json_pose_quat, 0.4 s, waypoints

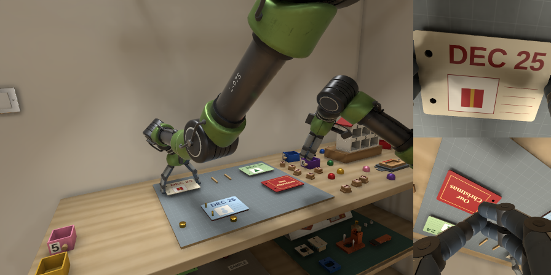R 403 -90 158, 35 14 -93, -58 81 -10, 0, tips 0 -4 144, 12 5 146, -12 5 146. L 675 273 24, 0 1 -100, 0 -100 -1, 126, tips 0 74 145, 12 -70 146, -12 -70 146. Base. Camera -150 474 415, 90 -35 -24, -38 -92 -7
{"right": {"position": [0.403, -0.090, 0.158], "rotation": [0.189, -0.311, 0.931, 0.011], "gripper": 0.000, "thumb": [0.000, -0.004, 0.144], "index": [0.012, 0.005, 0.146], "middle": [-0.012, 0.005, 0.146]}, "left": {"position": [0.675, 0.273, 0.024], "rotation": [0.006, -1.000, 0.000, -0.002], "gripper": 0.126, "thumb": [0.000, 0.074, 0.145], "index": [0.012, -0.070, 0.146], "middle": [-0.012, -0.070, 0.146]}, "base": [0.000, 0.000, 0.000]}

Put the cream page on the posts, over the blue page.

{"right": {"thumb": [0.000, -0.003, 0.145], "index": [0.012, 0.004, 0.146], "middle": [-0.012, 0.004, 0.146]}, "left": {"position": [0.675, 0.272, 0.024], "gripper": 0.112, "thumb": [0.000, 0.067, 0.147], "index": [0.012, -0.064, 0.148], "middle": [-0.012, -0.064, 0.148]}}
